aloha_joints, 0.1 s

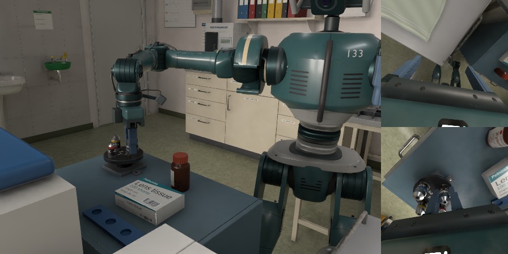R joints 60 94 -61 112 91 -87 -119, 345 -467 71, 2 0 -100, 68 73 1, 23. L joints 126 27 -105 80 -59 98 -129, 484 134 284, 0 0 -100, 0 -100 0, 110. Torso joints 426. Base. Camera 1029 -10 381, -88 -36 -30, -38 92 0
[2.196, 0.470, -1.828, 1.395, -1.036, 1.712, -2.251, 1.00, 1.048, 1.646, -1.070, 1.947, 1.591, -1.524, -2.085, 0.21, 0.426, 0.000, 0.000, 0.000]

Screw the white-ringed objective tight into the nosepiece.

[2.196, 0.469, -1.828, 1.394, -1.036, 1.712, -2.250, 1.00, 1.031, 1.644, -1.053, 1.939, 1.595, -1.527, -1.582, 0.17, 0.426, 0.000, 0.000, 0.000]
